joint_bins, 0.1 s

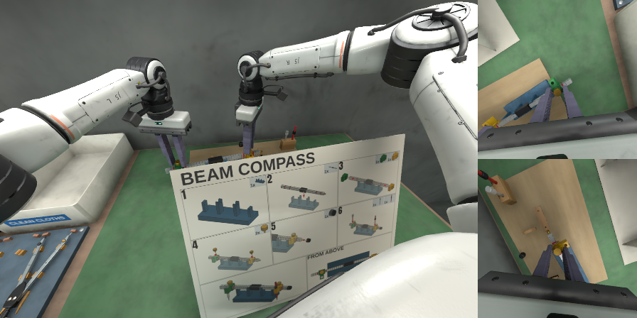R joints 117 33 -127 76 -62 77 166, 552 -258 103, 0 0 -100, -72 69 0, 27. L joints 95 -8 -87 36 -89 95 -168, 581 -18 105, 0 0 -100, 53 85 0, 28. Torso joints 393. Base. Head -25 42. Camera 146 -35 463, 68 -31 -67, -42 -91 0

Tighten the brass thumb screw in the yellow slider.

128 128 128 128 128 128 128 67 128 128 128 128 128 128 128 66 128 128 128 128 128 128
